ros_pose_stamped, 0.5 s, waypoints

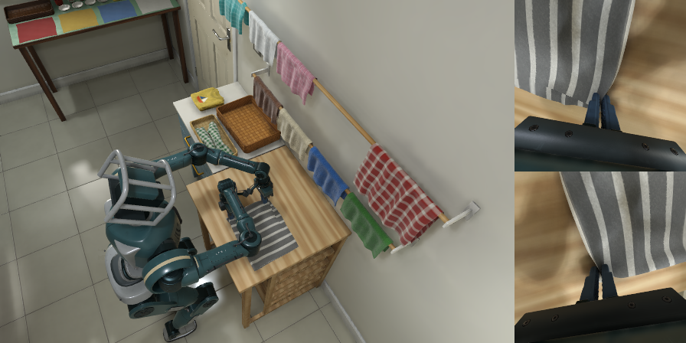R 398 29 14, -1 -17 -98, 0 -98 17, 8. L 583 30 15, 1 -17 -98, 1 98 -17, 6. Base. Camera 70 -724 1510, 31 50 -81, 88 -48 3
right_pose: {position: {x: 0.3980, y: 0.0291, z: 0.0144}, orientation: {x: 0.996, y: -0.002, z: -0.004, w: 0.088}}
right_gripper: {position: 0.0077}
left_pose: {position: {x: 0.5829, y: 0.0299, z: 0.0146}, orientation: {x: 0.005, y: 0.996, z: -0.087, w: 0.003}}
left_gripper: {position: 0.0059}
base: {forward: 0.0000, left: 0.0000, turn_left: 0.000}

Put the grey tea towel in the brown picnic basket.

right_pose: {position: {x: 0.3980, y: 0.0257, z: 0.0142}, orientation: {x: 0.996, y: -0.001, z: -0.004, w: 0.089}}
left_pose: {position: {x: 0.5825, y: 0.0269, z: 0.0146}, orientation: {x: 0.005, y: 0.996, z: -0.087, w: 0.006}}
left_gripper: {position: 0.0076}
base: {forward: 0.0000, left: 0.0001, turn_left: 0.000}
